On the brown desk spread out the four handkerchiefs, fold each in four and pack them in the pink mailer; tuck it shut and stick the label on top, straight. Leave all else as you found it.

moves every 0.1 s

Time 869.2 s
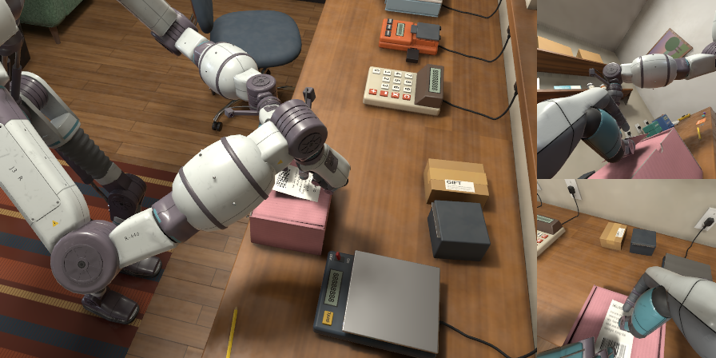C548 R523708435472586543589540477002t522542653i524575655m509554592e416693373 L505711445520551416483586548008t521463653i523422655m509446593e425715594

hold
Lt500499500
hold
R500502500 L500501500
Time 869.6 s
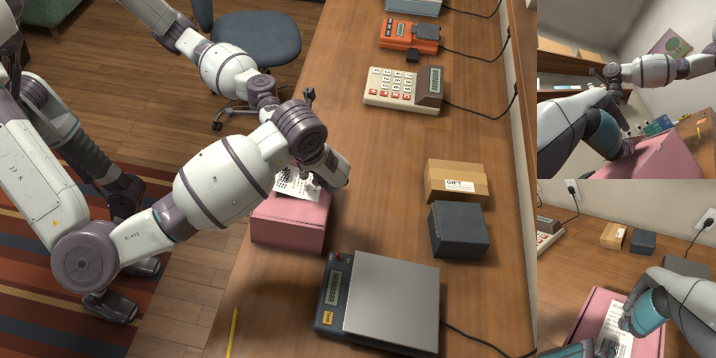C548 R523708435472586543589540477003t522541654i524575655m509554593e416693373 L505711445520551416483586548008t521462653i523422655m509446593e425715594

R500503500
R500505500 L500502500
R500506500 L499502501
R499508500 L499502501
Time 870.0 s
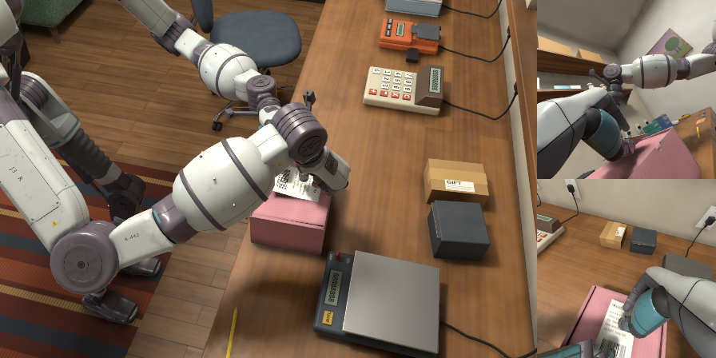C548 R523710435472586543589540477003t522541654i524575655m509554593e415693373 L504712445520551416483586548008t521462653i523422655m509446593e424715593

R499507500 L500502501
R500506500 L500502500
R500504500
L500501500
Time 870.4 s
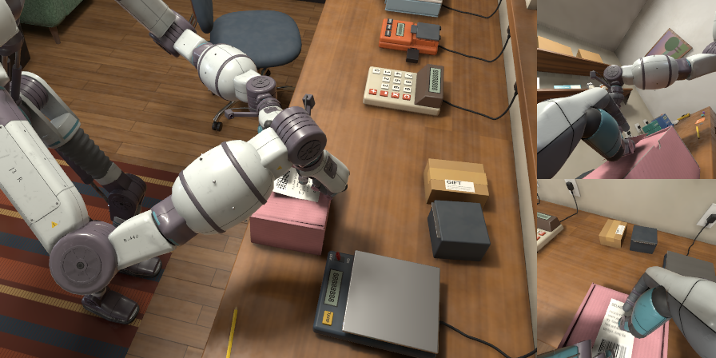C548 R523713434472586543589540477003t522541654i524575655m509554593e414694373 L504713445520551416483586548008t521462653i523422655m509446593e424716593

R500501500 Lt501500499
hold
hold
hold
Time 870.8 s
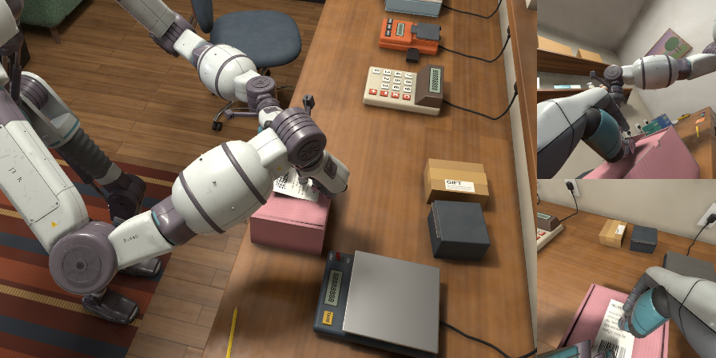C548 R523713434472586543589540477003t522541654i524575655m509554593e414694373 L504713445520551416483586548008t522462653i523422655m509446593e424716593

hold
R500501500 Lt500500501
R500502500
R500503500
R500503500
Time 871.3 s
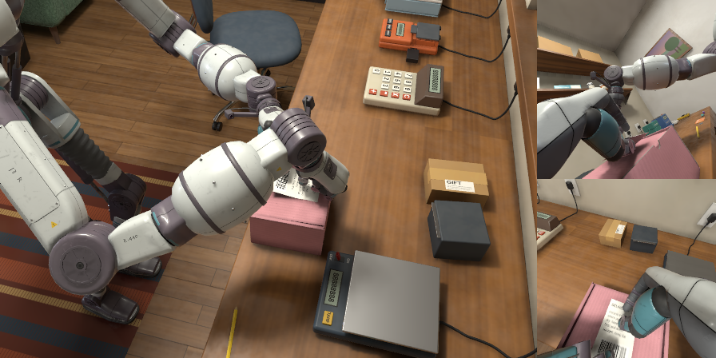C548 R523713434472586543589540477003t522541654i524575655m509554593e414694373 L504713445520551416483586548008t522462653i523422655m509446593e424716593

R500503500
R500502500
R500502500
R500503500
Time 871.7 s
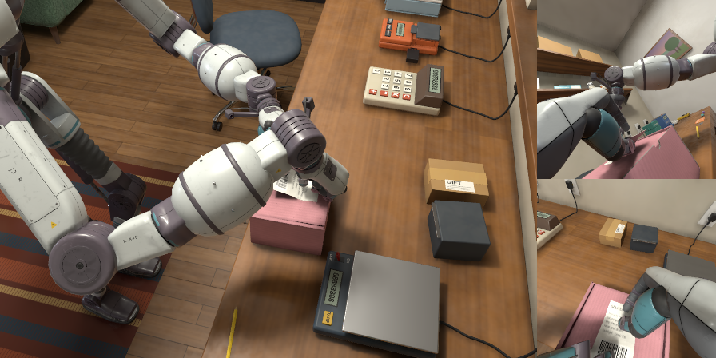C548 R523714434472586543589540477003t522541654i524575655m509554593e414695373 L504713445520551416483586548008t522462654i523422655m509446593e424716593

R500504500
Ri499502500 Lt499500500
hold
hold
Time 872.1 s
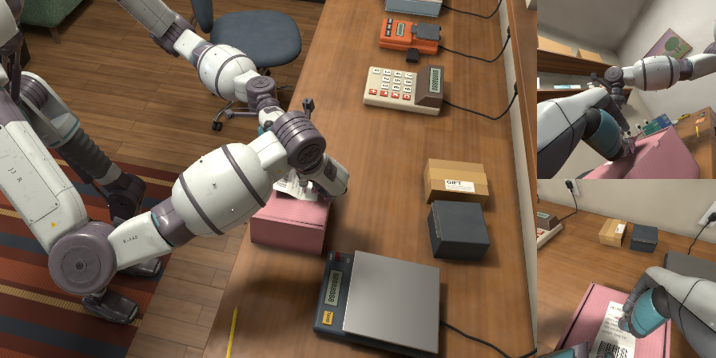C548 R523715434472586543589540477002t522541654i524573654m509554593e414695373 L504713445520551416483586548008t521462654i523422655m509446593e424716593

Ri499504501
R499502500 Lt500500499
Ri499505502
hold
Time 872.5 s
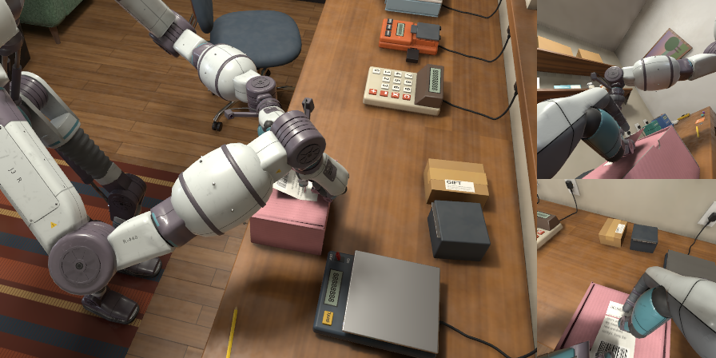C548 R523715435472586543589540477002t522541654i524573654m509554593e414695373 L504713445520551416483586548008t521462653i523422655m509446593e424716593

Ri499506502 Lt500501500
Ri499506501 L499500501
Ri499507501 L498500502
L497500502
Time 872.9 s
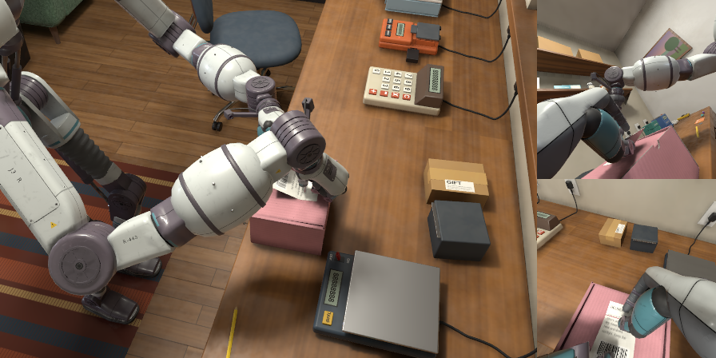C548 R523715435472586543589540477002t522541654i524573654m509554593e414695373 L504713445520551416483586548009t521463653i523422655m509446593e423716593

L496500502t501499500
Ri498508502 L496500502
Ri498509502 L496499502
Ri498510502 L496499502t502498500
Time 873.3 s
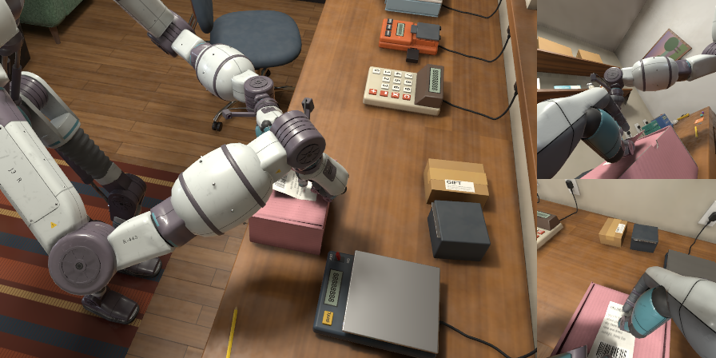C548 R523715435472586543589540477002t522541654i524573654m509554593e414695373 L503713446520551416483586548009t520464653i523422655m509446593e422716594

L501500500t503498500
Ri498511502
Lt502498500
Ri498511502
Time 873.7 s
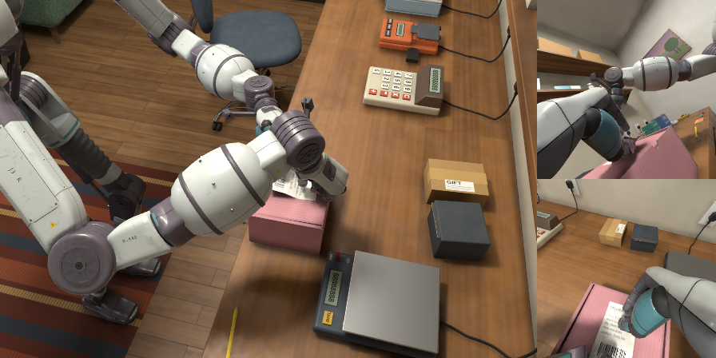C548 R522715435472586543589540477002t522541654i524574654m509554593e414695373 L503713446520551416483586548008t522462653i523422655m509446593e422716594

hold
hold
Ri498512503 L500500500
R501502499 L498499501
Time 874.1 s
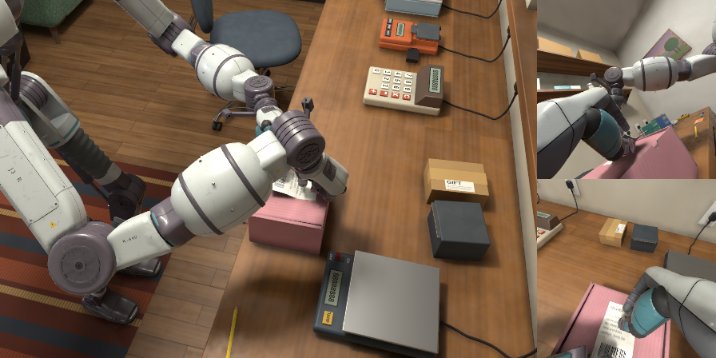C548 R522715435472586543589540477003t522541654i524574654m509554593e414695373 L503713446520551416483586548007t522461653i523422655m509446593e422716594

L497499503t501500500
Ri498512502 L501501500t501500500
R500503500 L502500498
Ri498512502 L501500499
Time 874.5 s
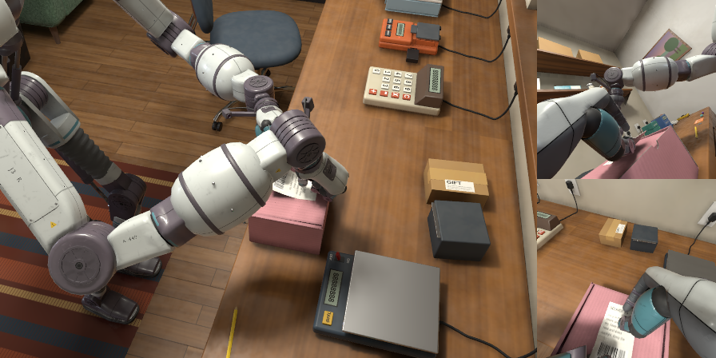C548 R522714435472586543589540477003t522541654i524575655m509554593e414695373 L503713446520550416483586548008t522462653i523422655m509446593e422716594

hold
hold
hold
L501499499t500501500i500499500
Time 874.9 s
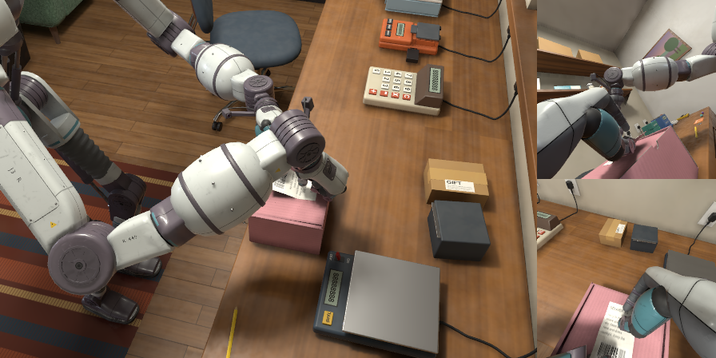C548 R522714435472586543589540477003t522541654i524575655m509554593e414695373 L503713446520551416483586548008t522462653i523422655m509446593e422716594

Ri498512501 L501498498
R501502500 L501497498t500505500i499496500
L501498498t500502499i500499500
Ri498510502 L502498499t500505499i499497500
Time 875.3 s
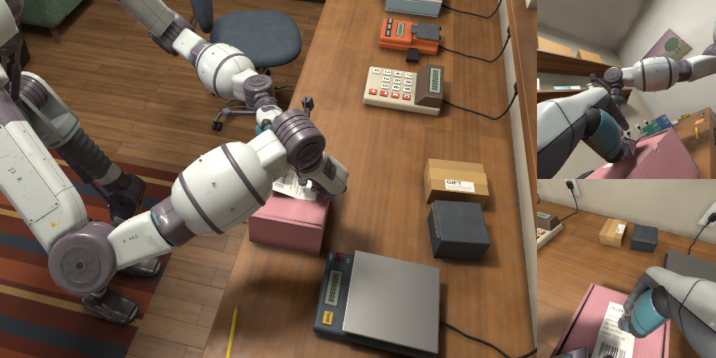C548 R523714435472586543589540477005t522541654i523578655m509554593e414695373 L503712446520551416483586548012t521465653i523419655m509446593e423715594

R500503499 L502498499t500502500i500499500
Ri499508502 L501497498t500506500i499496500
L501498498t500503500i500498500
Ri499507502 L501498498t500506500i499495500
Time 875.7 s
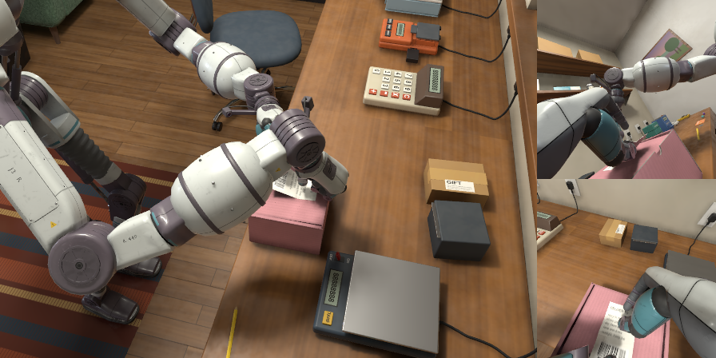C548 R522714435472586543589540477005t522541654i523578655m509554593e414695373 L503711445520551416483586548019t521470653i523416655m509446593e424715594

L501498498t500508500i499493500
R500503500i499506501 Lt500508500
R500503500 Lt501506500
Lt501503500
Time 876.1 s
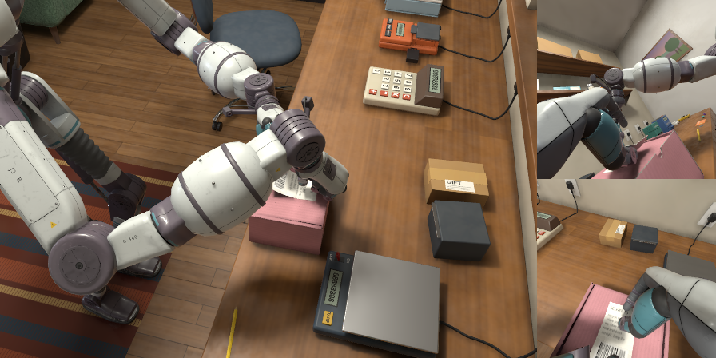C548 R523714435472586543589540477004t522541654i524577655m509554593e414695373 L503710445520551416483586548030t521479653i522410655m509446593e425715594

Lt501501500
Ri499505501 Lt500499500
Lt500498500
Lt500497500
